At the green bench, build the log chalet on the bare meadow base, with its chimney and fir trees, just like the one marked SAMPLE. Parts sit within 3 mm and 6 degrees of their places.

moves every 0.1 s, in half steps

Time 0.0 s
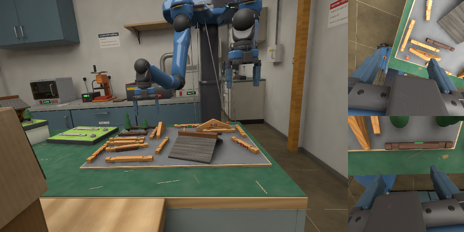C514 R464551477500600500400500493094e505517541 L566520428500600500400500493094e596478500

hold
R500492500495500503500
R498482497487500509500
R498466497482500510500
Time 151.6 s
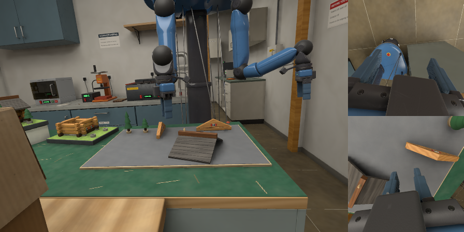C514 R494545429499600500469500595032e494506506 L657544475506600494464496407094e603508536

R606504514499524498500
R606506519501524497500
R605506521501522497500
R605504524499522498500
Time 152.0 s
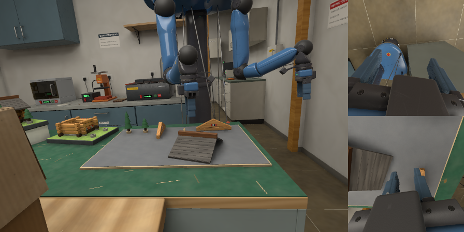C514 R518546434499600500486500599032e498506508 L657544475506600494464496407094e603508536

R604504527499524498500
R605506528501524497500
R598506528502520499500
R583508526500516500500
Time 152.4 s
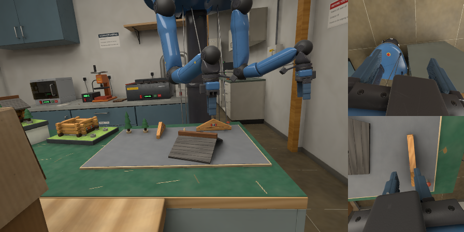C514 R540547440499600500503500600032e503506508 L657544475506600494464496407094e603508536

R562508520499514498500
R539508513501510497500
R520506506
hold
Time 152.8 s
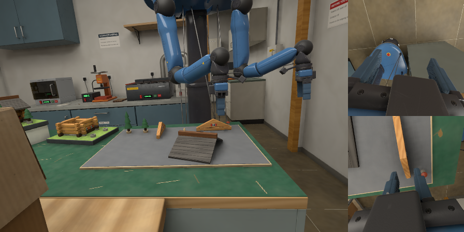C514 R548549443500600500509500600032e505506508 L657544475506600494464496407094e603508536

hold
R500498500
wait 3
R500498500
hold
hold
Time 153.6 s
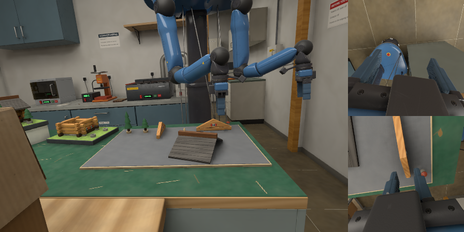C514 R548549443500600500509500600032e505506508 L657544475506600494464496407094e603508536

R489506502
R476516503
R467526504500502500500
R465532505
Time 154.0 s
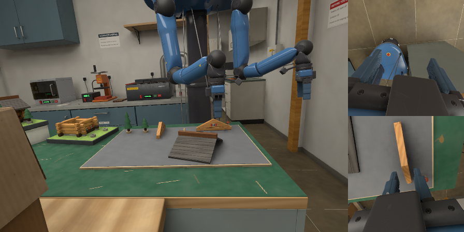C514 R544552443500600500509500600032e503507511 L657544475506600494464496407094e603508536

R476534503
R489530502498500501485
R497520499
R500512500500500500500
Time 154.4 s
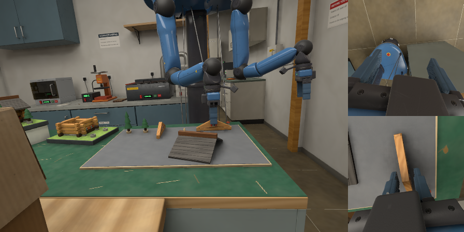C514 R540558443500600500510500600032e501507513 L657544475506600494464496407094e603508536

R500506500
hold
hold
R500498500500500500483
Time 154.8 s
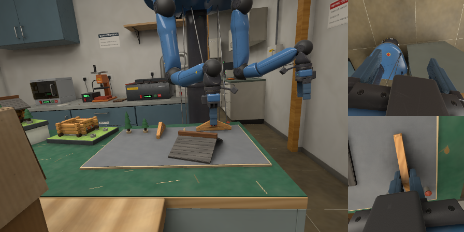C514 R540559443500600500510500600017e501507513 L657544475506600494464496407094e603508536

hold
hold
hold
hold
hold
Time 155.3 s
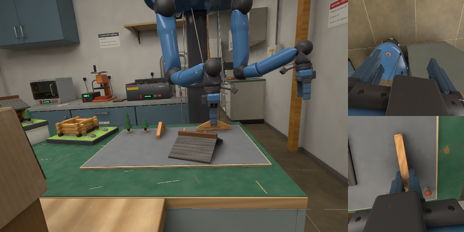C514 R540559443500600500510500600013e501507513 L657544475506600494464496407094e603508536

R498486501
R494470499
R475456494
R452448488500502500500
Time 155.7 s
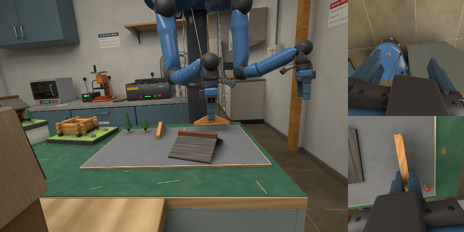C514 R536552442500600500510500600013e501507513 L657544475506600494464496407094e603508536

R427454482
R406464479501502502500
R395476479501504502500
R391486481
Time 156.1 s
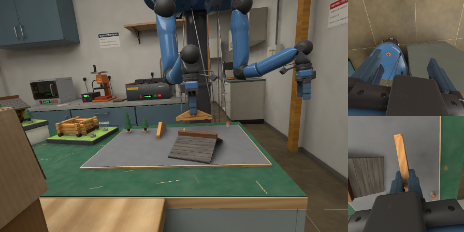C514 R519545438500600500512500599013e498507513 L657544475506600494464496407094e603508536

R391490484498504501500
R391490488497504502500
R390490494497504502500
R389490496497504502500
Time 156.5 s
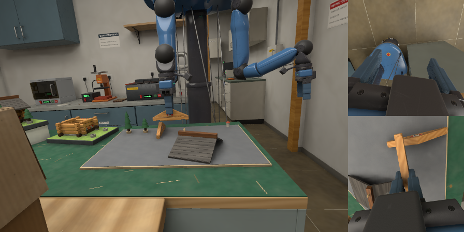C514 R491542436501600498515502599013e495507513 L657544475506600494464496407094e603508536

R388492499498504504500
R388492502498504504500
R389492508498504504500
R390490512499504503500
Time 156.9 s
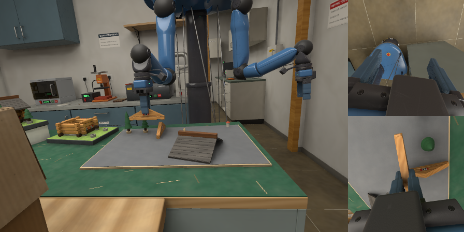C514 R467540437499600496518504598013e491507512 L657544475506600494464496407094e603508536

R389490515499504503500
R391490519498504504500
R392490523499504506500
R392490527500504504500
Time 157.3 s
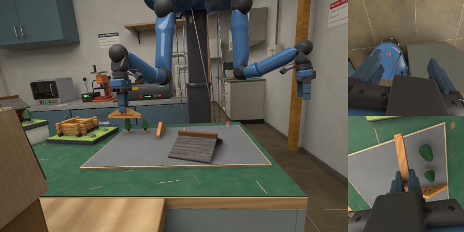C514 R443538441497600495521506598013e485506509 L657544475506600494464496407094e603508536

R393490532
R395490535501504502500
R395490540
R397490543504504502500
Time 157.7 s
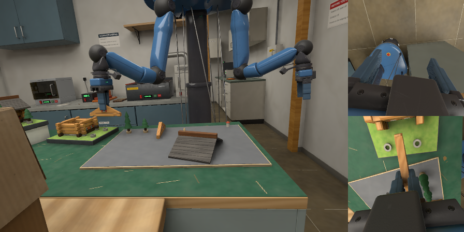C514 R420536450497600495523505597013e477504506 L657544475506600494464496407094e603508536

R399492547504504502500
R401492550503504501500
R404494553503504498500
R407500556506504494500
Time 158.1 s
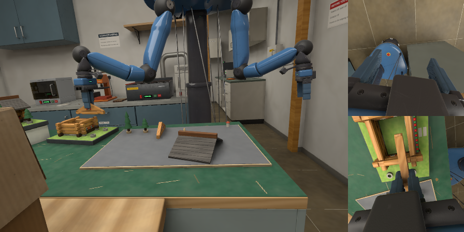C514 R398534461498600498526502596013e465501504 L657544475506600494464496407094e603508536

R423508551
R440516540502502499500
R465518524
R486516511
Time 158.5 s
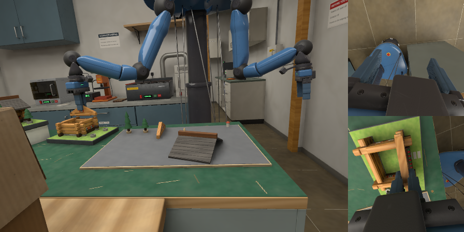C514 R387538469500600499528501596013e456497505 L657544475506600494464496407094e603508536

R497510502
R500502500
hold
hold
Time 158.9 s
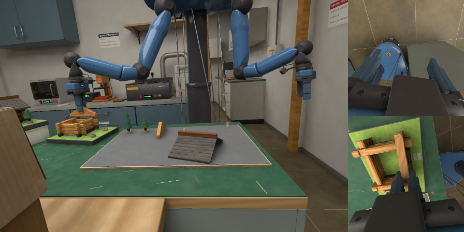C514 R387539469500600500528501596013e456497505 L657544475506600494464496407094e603508536

hold
hold
hold
R499500498
hold
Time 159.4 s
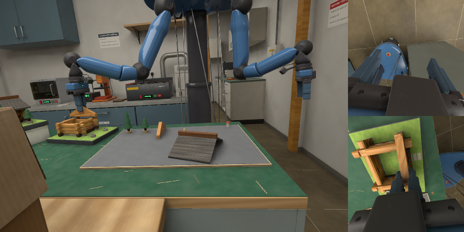C514 R387539469500600500528501596013e456497505 L657544475506600494464496407094e603508536

hold
hold
R501502502
R503506501
R501508502
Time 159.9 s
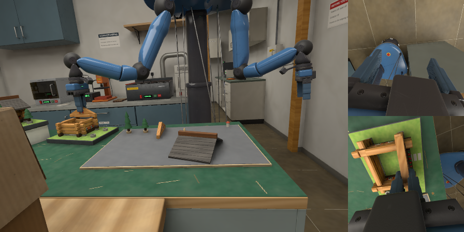C514 R387540469500600500528501596013e457497505 L657544475506600494464496407094e603508536

R500510500
R500512500502502499500
R500510500
R500504500
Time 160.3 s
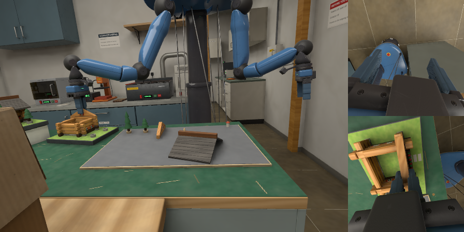C514 R387542469500600500528500596013e456497505 L657544475506600494464496407094e603508536

R500504500
hold
hold
R500500500
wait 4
R500500500
hold
hold
R500500500500500500513
hold
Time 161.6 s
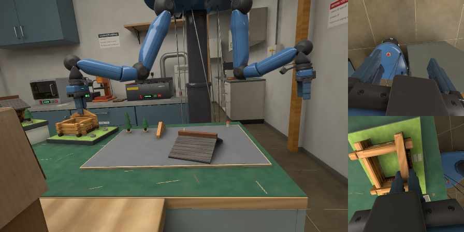C514 R387542469500600500528500596013e457497505 L657544475506600494464496407094e603508536

hold
hold
hold
hold
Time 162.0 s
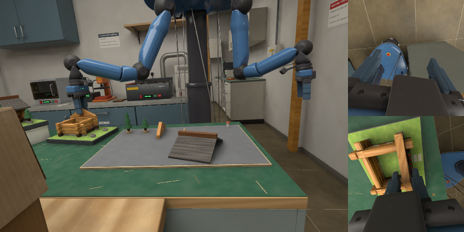C514 R387542469500600500528500596026e457497505 L657544475506600494464496407094e603508536

R500496500
R500486500
R500470500499500503500
R499446498495498510500
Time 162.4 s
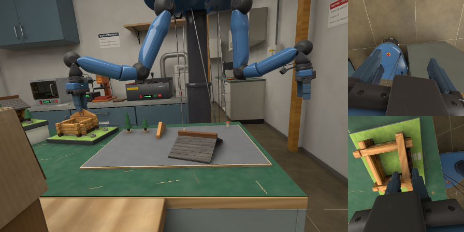C514 R387537469498600499528501596026e457497505 L657544475506600494464496407094e603508536

R500424496490498518500
R504408491487496525500
R509400487485492528506
R517406482486486530500
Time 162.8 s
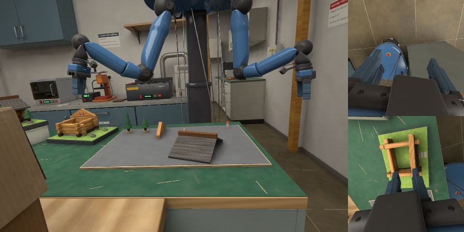C514 R388516466478597488522516596026e460499506 L657544475506600494464496407094e603508536

R527422476486482527500
R541440467490476522500
R553462464497470518500
R562488463502466511500
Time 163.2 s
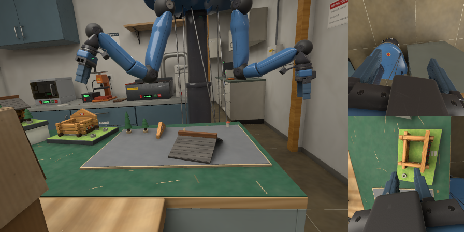C514 R398505459466592478499523597032e467502507 L657544475506600494464496407094e603508536

R569508464506464506500
R572524469508464502500
R571534474509464499500
R571538477511464498500
